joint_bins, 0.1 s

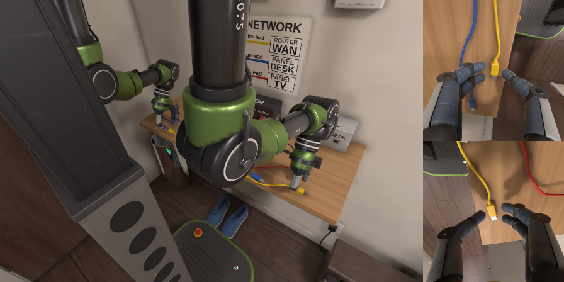R joints 7 -13 92 -9 -111 -14, 313 -263 865, 12 -1 -99, 99 12 11, 27, tips 0 -22 145, 12 22 146, -12 22 146. L joints 21 -18 96 -10 -111 -16, 259 307 866, 8 3 -100, -99 -9 -9, 27, tips 0 23 146, 12 -22 146, -12 -21 147. Torso joints 829. Base. Camera -143 -390 1419, 51 56 -65, 68 -73 -9

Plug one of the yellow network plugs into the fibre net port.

127 130 124 125 127 122 54 128 128 128 128 128 128 128 128 128 128 131 124 128 126 128 55 128 128 128 128 128 128 128 128 128 128 128 128 128
